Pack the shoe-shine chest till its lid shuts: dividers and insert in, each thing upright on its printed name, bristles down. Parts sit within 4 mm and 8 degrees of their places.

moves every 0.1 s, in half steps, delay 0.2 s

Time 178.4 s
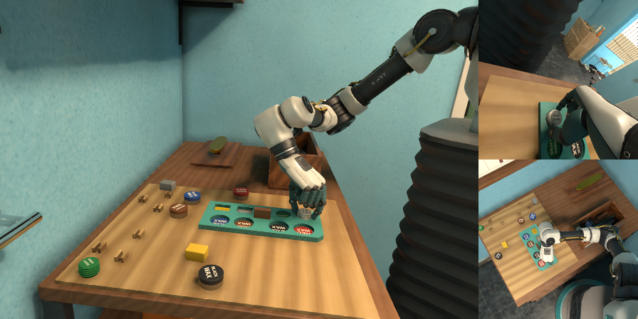C520 R543598425499600500578501437022t515521624i515572625m507545563r490543556l478542550e576552495

R502494499i500501500m500500506r500500505l500498504
R502476499m500500506r500500503l501499506
R498460494500502500500m500500505r500500502
R480454475500512500500m500500504r500500502l501500504
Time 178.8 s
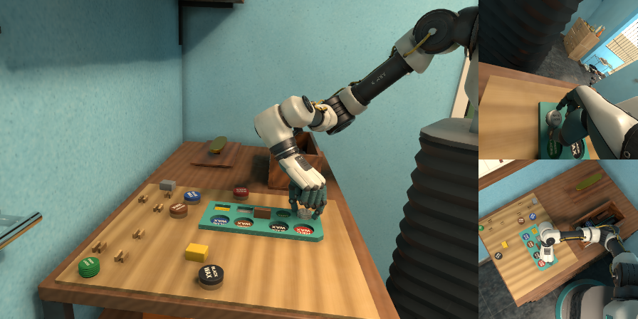C520 R543597425499600500578501437023t515520624i515573625m507544569r490541561l478540555e576552495

R462458454500522500500r500500502l500500502
R448472436500530500500r500500502
R440484430500536500500r500500502
R436488428500538500500
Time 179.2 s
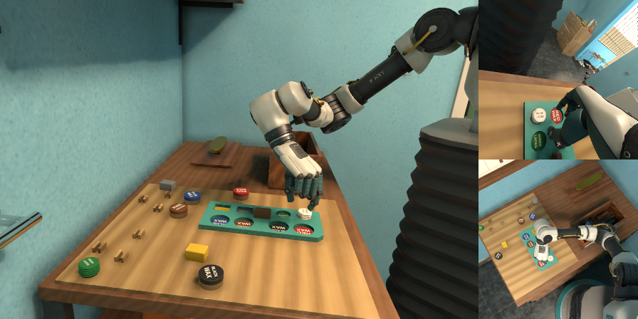C520 R537588419499600500570501429023t515520624i515574626m507544574r490541563l479539559e572550492

R436488428501538502500r500499501
R436488428500538503500r500499501
R437490430500538503500
R437490430500538503500
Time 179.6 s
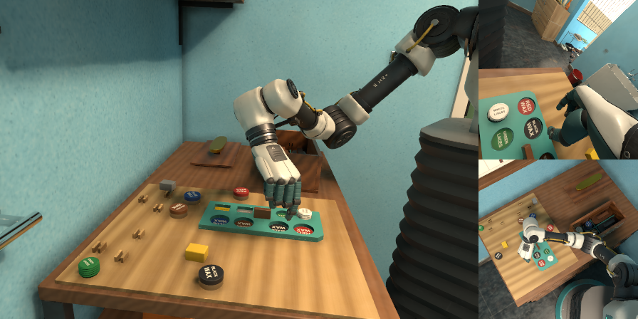C520 R523586403500600501548501412023t515520624i515574626m507544574r490540565l478539559e569556472

R439488428500536503500
R438488427500536503500
R437488430500538503500
R437488430500538503500
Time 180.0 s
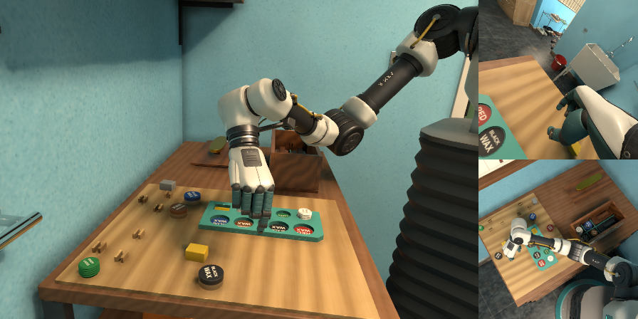C520 R509585388500600501522500402023t515520624i515574626m507544574r490540566l479539559e567555453

R440490433500536503500
R449500441500532503500
R459510453500526503500
R476522473500516503500
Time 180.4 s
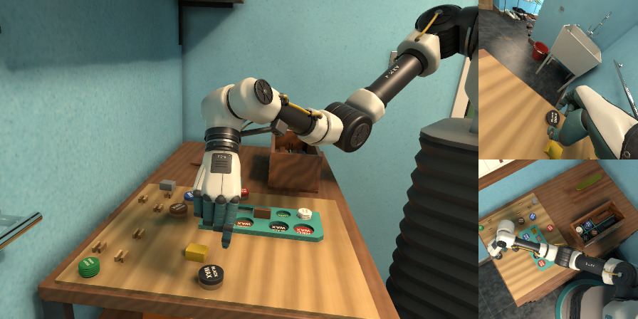C520 R496583372501600500495500400023t515520624i515574626m507544574r490540566l479539559e564547435

R490526490
R500518500500502503500
hold
hold
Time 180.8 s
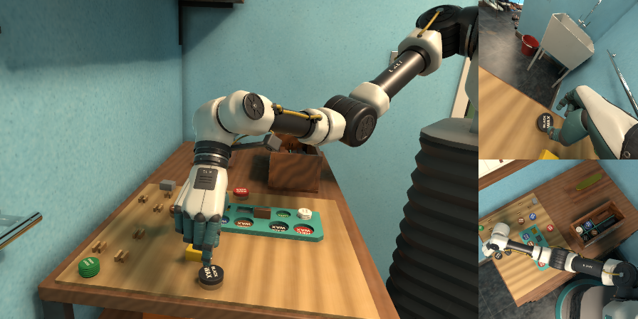C520 R491588367500600500485501401023t515520624i515574626m507544574r490540566l479539559e562542428

hold
hold
hold
R504496502
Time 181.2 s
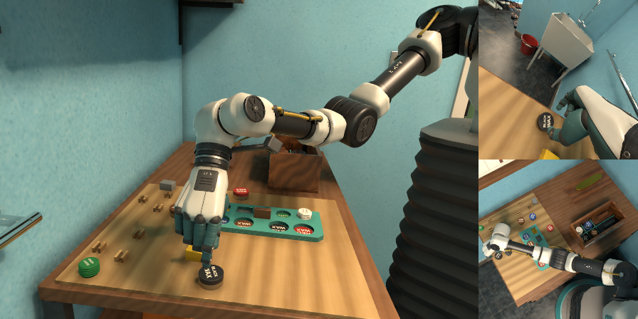C520 R491589367499600500485500401023t515520624i515574626m507544574r490540566l479539559e563542428

hold
R504496502
hold
hold
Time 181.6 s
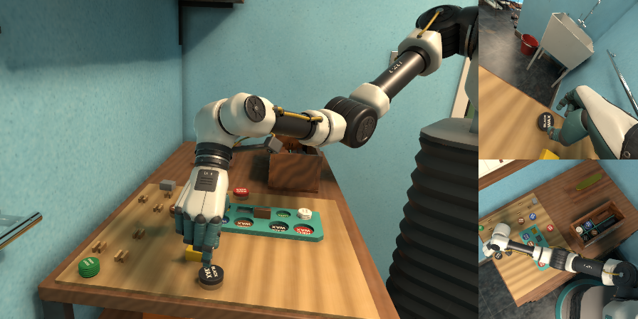C520 R491589368499600500485500401023t515520624i515574626m507544574r490540566l479539559e563543428

R503502500t499494500i500506500
R503506500t499489500i500510500
R503508500
R504508502
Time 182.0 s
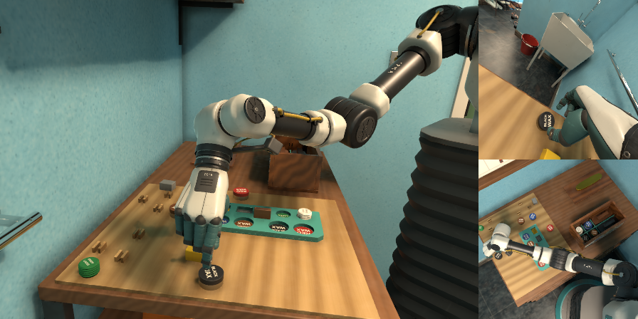C520 R491589368499600500485500401028t515517624i515577626m507544574r490540566l479539559e563543428

R504510502502500499500
R504512502
R503516500
R503522500
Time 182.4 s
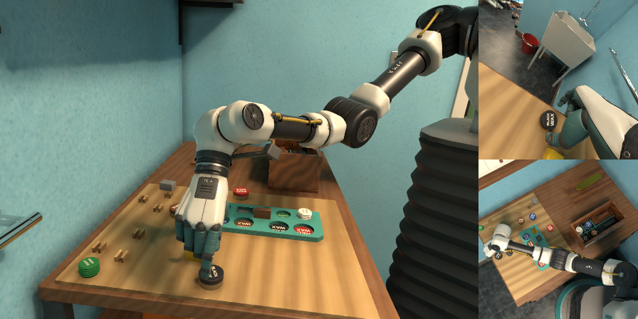C520 R491592368500600501485501401039t514510624i515584626m507544574r490540566l479539559e563543428

R503524500
R503522500
R504512499
hold
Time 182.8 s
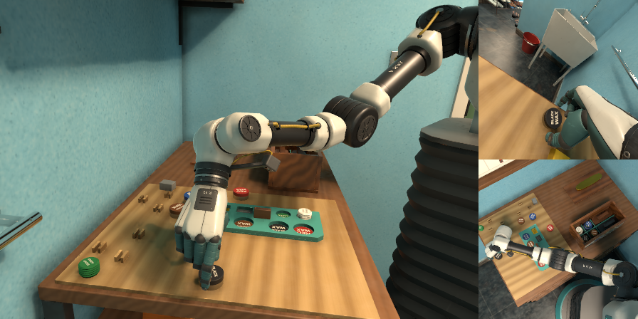C520 R491598368500600501485501401039t514510624i515584626m507544574r490540566l479539559e563542427

hold
hold
Rt500507500i500495500
hold
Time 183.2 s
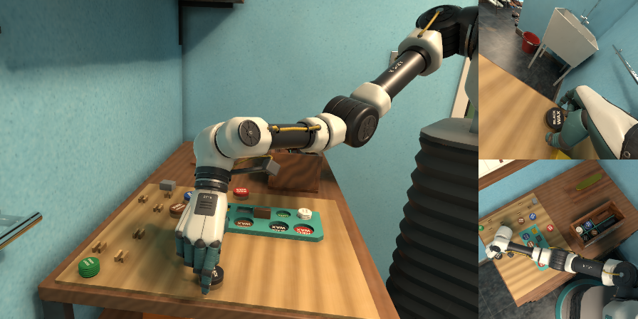C520 R491599368500600501485501401039t514510624i515584626m507544574r490540566l479539559e563542427

Ri500495500
Rt500504500i500495500
Ri500495500
Rt501503500i500494500
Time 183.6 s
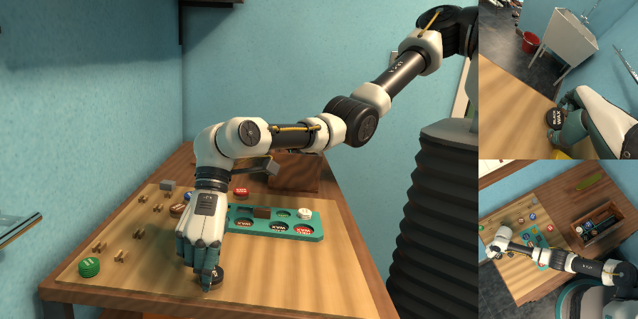C520 R491599368500600501485501401030t514516624i515578626m507544574r490540566l479539559e563542427

Rt501504500i500494500
Rt501500500i500499500
Rt501504499i501495499
Rt500508499i501491498m500500498r500501498l500500498
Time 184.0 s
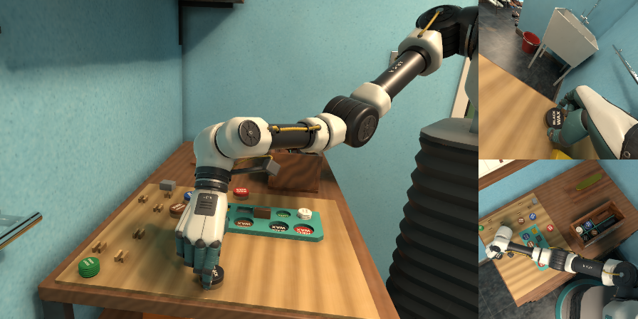C520 R491599368500600501485501401025t515518624i515573626m507544574r490540566l479539559e563542427

R503494500t500512498i501488497m500500497r500500497l501500497
R503478500i501489498m500500497r500500497
R505462503500502500500t501513498i502489498m500500497r500500497l501501498
R518462522500508500500m500500497r500500497l500500498
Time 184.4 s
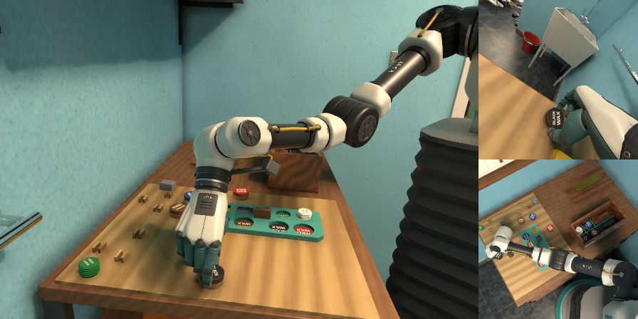C520 R491599368500600501485501401024t515519624i515572625m507544571r490540563l479539557e563542427

R532468539500512500500t501512498m500500497r500500497l500500498
R544476554500518500500
R556486565500522500500m500500497r500501497l500501498
R562492573500524500500
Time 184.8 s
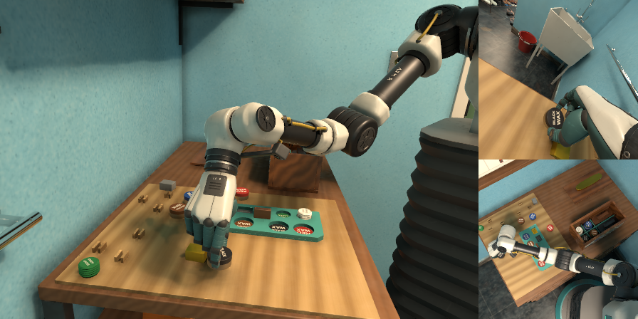C520 R495592373500600501478501402024t515519624i516572625m507544568r490540560l479540554e566549433

R565494576499526498500m500500497l500501498
R562494576500526497500m500500497r499501498l500501498
R562494576502526499500
R562494576502526499500
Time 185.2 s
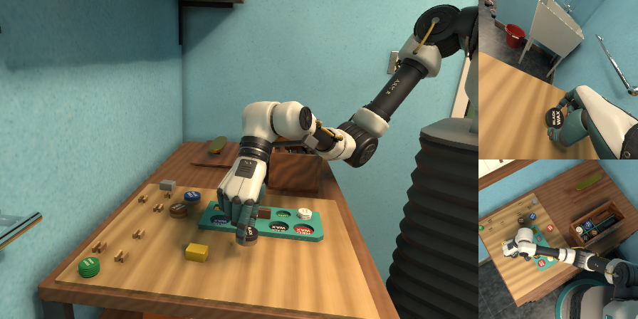C520 R508590389500600500460500408024t515519624i516572625m507544565r490541558l478541552e577562453

R561494574500524500500m500501499r500502499
R554498567500522500500
R547506555500518497500
R532514536500512497500
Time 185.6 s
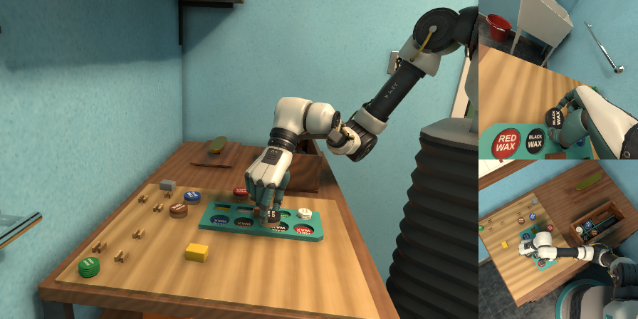C520 R521589406499600501444500417024t515519624i516572625m507545562r490543556l478542551e587566476

R515522516500506500500
R505518503
R503508500502500499500
R502500499
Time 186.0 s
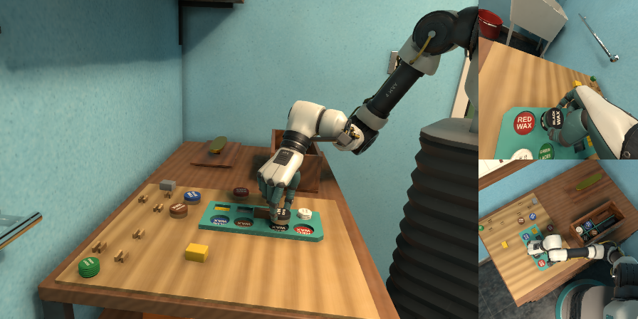C520 R527593413500600500437500422024t515519624i516572625m507545562r490543556l478542551e593565488

hold
hold
hold
hold
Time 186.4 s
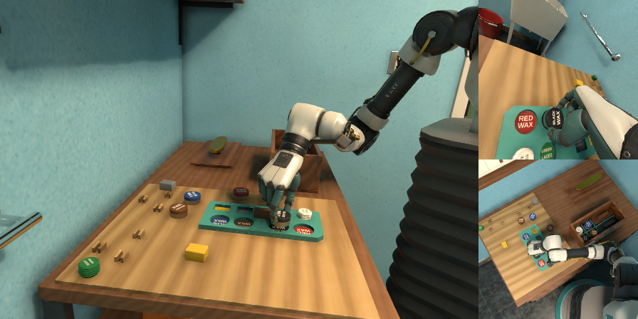C520 R527594413500600501437501422024t515519624i516572625m507545562r490543556l478542551e594565488

R499498496t502512498i500489498
hold
hold
hold
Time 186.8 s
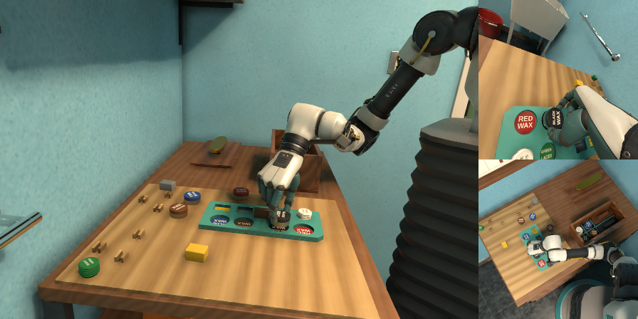C520 R526594412500600501437501422024t515519624i515572625m507545562r490543556l478542551e593565488

R502502499
R500506500
R500508500
R500510500
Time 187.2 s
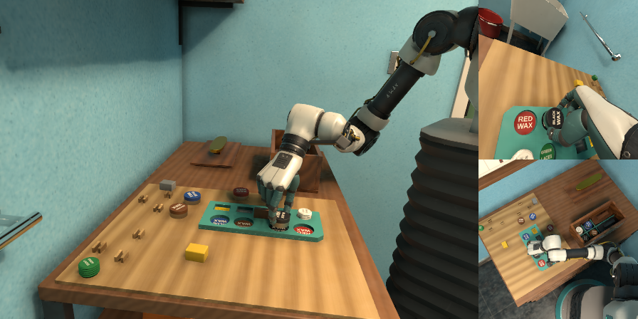C520 R526595412500600501437501422024t516519624i514572625m507545562r490543556l478542551e594565487

R502510499
R502510499
R502506499
hold
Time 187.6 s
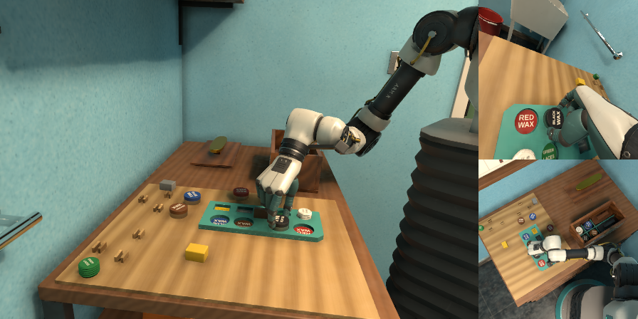C520 R526597413500600501437501422024t516519624i514572625m507545562r490543556l478542551e595566487

hold
Rt500506499i501494499
Rt500499500i500499500
Rt500498500i500502500
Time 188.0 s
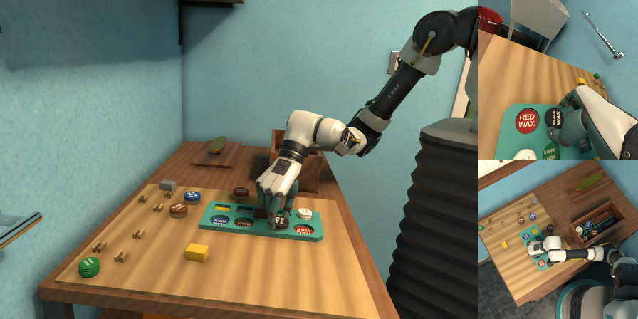C520 R526598413500600501437501422024t516519624i514572625m507545562r490543556l478542551e595566487

Rt500496500i500505500
Rt500497500i500505500
hold
Rt500499500i500502500
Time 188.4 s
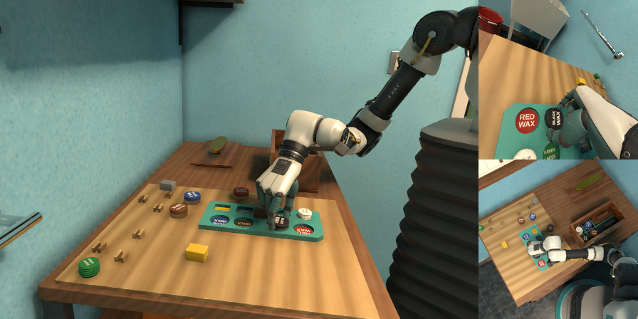C520 R526598413500600501437501422029t515516624i514575625m507545562r490543556l478542551e595566487

Ri500502500
R500488497
R500470497
R488456507501506502500t500501500i500501500m500499504r500499502l500499501
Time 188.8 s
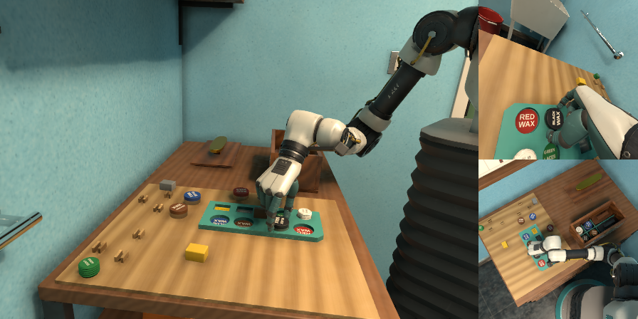C520 R526598413500600501437501422032t515514624i514578625m507545562r490543556l478542551e595566487

R468456524500516500500m500499506r500498506l501498505
R446464539500524500500m500500506r500499504l500499504
R431478551500532500500m500500506r500497504l500499503
R423486555500536500500m499500506r500498504l500500502
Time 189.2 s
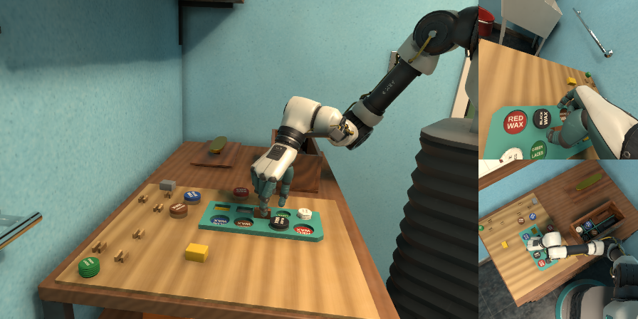C520 R521590416500600501431501427031t515515624i514579625m507544567r490542560l478540554e589562491

R422488556500536500500i501500500
R423488555501534502500l501500502
R423490555501534502500r500500502
R422490556500536503500l500500502
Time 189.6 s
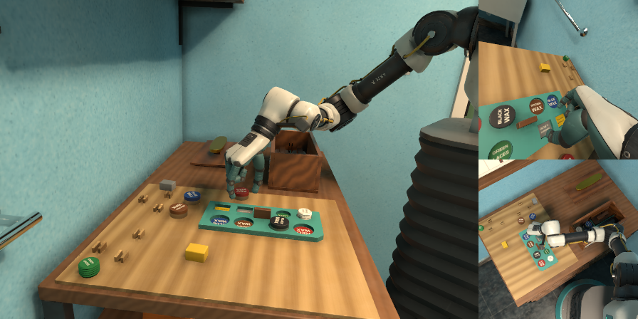C520 R504587428501600501415501447031t515515624i515579625m506544573r490540564l478540557e579550500

R422488556500536503500
R422488556501534502500r500501501l500500501
R422488556501534502500
R423490555501536502500
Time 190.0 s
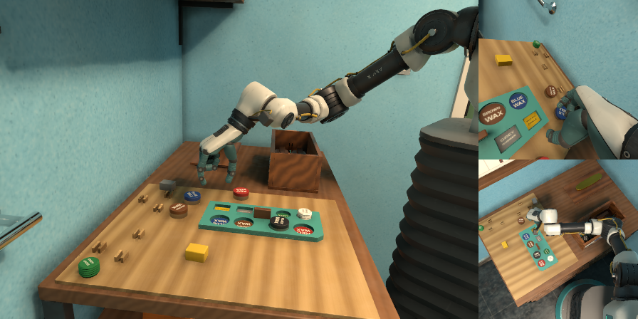C520 R487585441500600500404500472031t515515624i515579625m506544574r490540566l478540559e572544501

R423490555501536502500l501499501
R423490555501534502500
R423488555501534502500
R431496548501532502500
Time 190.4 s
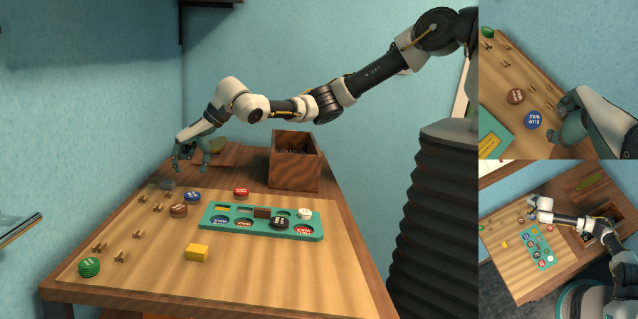C520 R469583454500600500400500498031t515515624i515579625m506544574r490540566l479539560e566544493

R446508539501526502500
R466518525501516502500
R488524510501508502500
R498520501
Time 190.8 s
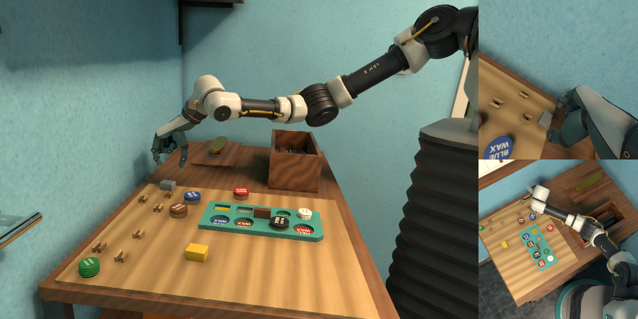C520 R455584464500600500402500520031t515515624i515579625m506544574r490540566l479539560e558542480

R503508497
R504498499
hold
hold
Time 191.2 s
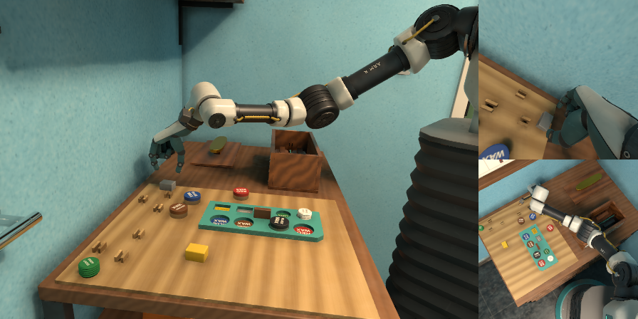C520 R454588464500600500402500522031t515515624i515579625m506544574r490540566l479539560e557543476

hold
hold
R506494501
hold
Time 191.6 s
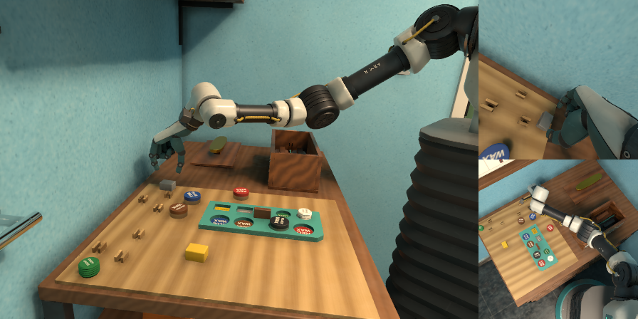C520 R454588464500600500402500522031t515515624i515579625m506544574r490540566l479539560e558543476

hold
hold
R500510500500502500500t500498500i500502500
R499526498499504498500
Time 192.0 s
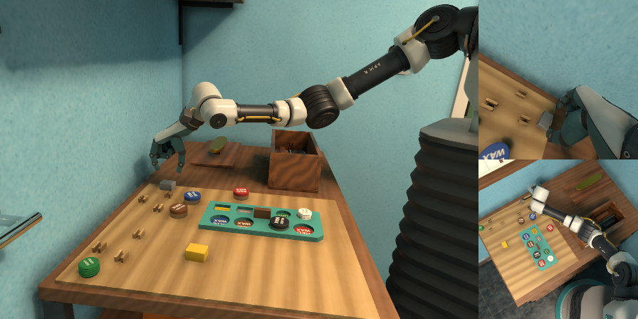C520 R454588464500600500402500521031t515515624i515579625m506544574r490540566l479539560e558543476

R500534497
R503534497500502500500
R504528499
R504522499
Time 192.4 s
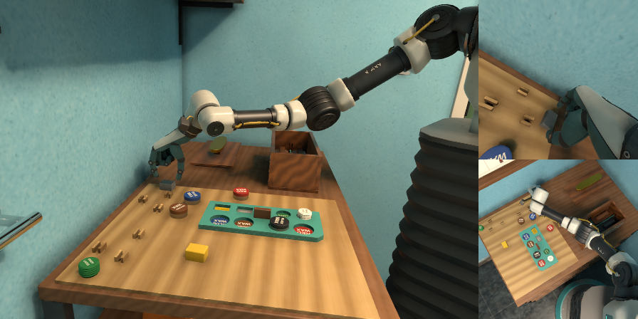C520 R453594464501600500403501523034t515514624i515581625m506544574r490540566l479539560e557543473

R503510500
hold
hold
Rt500505500i500495500
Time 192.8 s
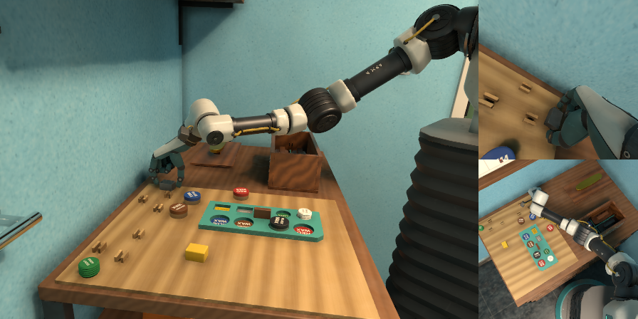C520 R453599464500600500403501524034t515513624i515581625m506544574r490540566l479539560e557544470

hold
Rt500505500i500495500
Rt500504500i500495500
Rt500503500
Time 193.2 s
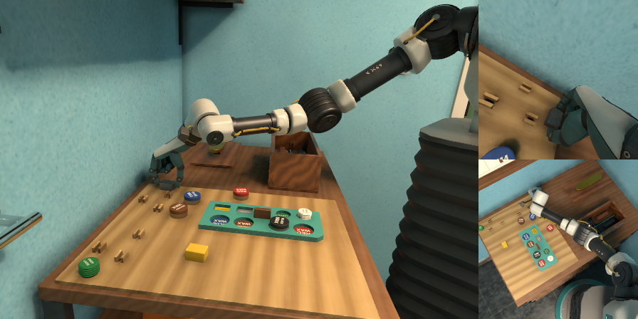C520 R453599464500600500403500524028t515517624i515577625m506544574r490540566l479539560e557544470

Rt500503500i500496500
Rt500504500i500496500
Ri499496500
Rt500501500i500499500
